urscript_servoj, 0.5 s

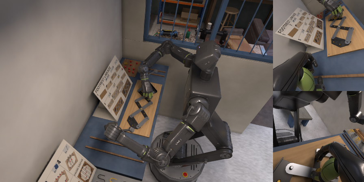R joints 85 46 -101 108 118 -62 -73, 354 -110 836, 0 0 -100, -54 84 0, 38, tips 15 19 125, 24 72 125, 7 71 125, -10 40 66, -22 39 60. L joints 43 47 -11 85 -97 101 129, 489 339 920, 0 0 -100, -38 93 0, 18, tips 17 -24 106, 17 -70 108, 6 -43 74, -10 -40 66, -21 -39 60. Torso joints 365. Base. Camera 270 936 1950, 12 -69 -71, -98 -21 4
servoj([1.4848, 0.8048, -1.7610, 1.8771, 2.0663, -1.0806, -1.2774]) # right
rq_move(155) # right
set_thumb([0.015, 0.019, 0.125]) # right
set_index([0.024, 0.072, 0.125]) # right
set_middle([0.007, 0.071, 0.125]) # right
set_ring([-0.010, 0.040, 0.066]) # right
set_little([-0.022, 0.039, 0.060]) # right
servoj([0.7534, 0.8122, -0.1965, 1.4806, -1.6922, 1.7584, 2.2546]) # left
rq_move(208) # left
set_thumb([0.017, -0.024, 0.106]) # left
set_index([0.017, -0.070, 0.108]) # left
set_middle([0.006, -0.043, 0.074]) # left
set_ring([-0.010, -0.040, 0.066]) # left
set_little([-0.021, -0.039, 0.060]) # left
set_torso([0.365])
set_base([0.000, 0.000, 0.0000])

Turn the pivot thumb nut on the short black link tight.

servoj([1.4865, 0.6930, -1.7547, 1.7609, 2.0954, -1.0871, -1.2835]) # right
rq_move(169) # right
set_thumb([0.015, 0.024, 0.124]) # right
set_index([0.024, 0.071, 0.125]) # right
set_middle([0.007, 0.072, 0.125]) # right
set_little([-0.021, 0.039, 0.060]) # right
servoj([0.7607, 0.8084, -0.2014, 1.4733, -1.6952, 1.7599, 2.2534]) # left
set_thumb([0.016, -0.023, 0.106]) # left
set_index([0.017, -0.071, 0.108]) # left
set_ring([-0.010, -0.040, 0.065]) # left
set_torso([0.364])
set_base([0.000, 0.000, 0.0003])
